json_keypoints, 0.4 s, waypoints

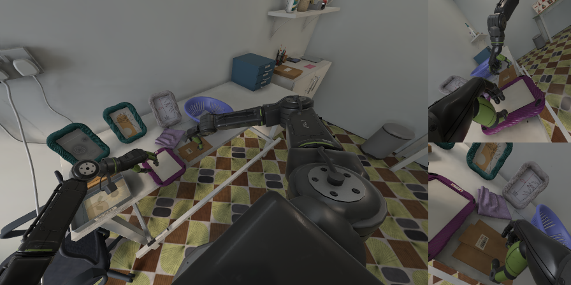R 529 -284 26, -1 0 -100, 100 1 -1, 34, tips 15 13 110, 15 80 111, 6 44 75, -10 40 66, -21 39 60. L 521 -60 52, 3 -36 -93, -16 92 -36, 19, tips 15 -29 124, 24 -64 125, 6 -63 125, -10 -40 66, -21 -39 60. Base. Camera 85 -52 576, 53 -43 -73, -63 -78 0
{"right": {"points": [530.1, -284.0, 146.4, 502.4, -283.9, 26.6, 556.4, -283.4, 26.3], "thumb": [15.3, 13.0, 109.7], "index": [15.4, 80.3, 110.8], "middle": [6.2, 43.8, 74.6], "ring": [-10.2, 40.1, 65.7], "little": [-21.5, 38.6, 59.5]}, "left": {"points": [517.3, -16.0, 163.4, 517.8, -41.7, 44.5, 524.1, -77.7, 58.8], "thumb": [15.4, -29.3, 124.0], "index": [23.7, -63.8, 125.2], "middle": [6.2, -63.4, 125.3], "ring": [-10.0, -40.4, 66.0], "little": [-21.3, -38.7, 59.5]}, "base": [0.0, 0.0, 0.000]}

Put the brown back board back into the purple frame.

{"right": {"points": [530.4, -283.0, 147.0, 503.4, -283.4, 27.0, 557.3, -282.9, 27.0], "thumb": [15.4, 12.9, 109.6], "index": [15.4, 80.4, 110.8], "middle": [6.4, 43.7, 73.8], "ring": [-10.3, 40.1, 65.7], "little": [-21.2, 38.5, 59.5]}, "left": {"points": [506.8, 9.3, 206.2, 511.6, -19.3, 88.2, 520.8, -53.4, 103.1], "thumb": [15.3, -30.2, 123.9], "index": [23.9, -64.3, 124.7], "middle": [6.2, -63.1, 125.1], "ring": [-10.1, -40.5, 66.5], "little": [-21.0, -38.6, 58.9]}, "base": [0.0, 0.1, 0.000]}
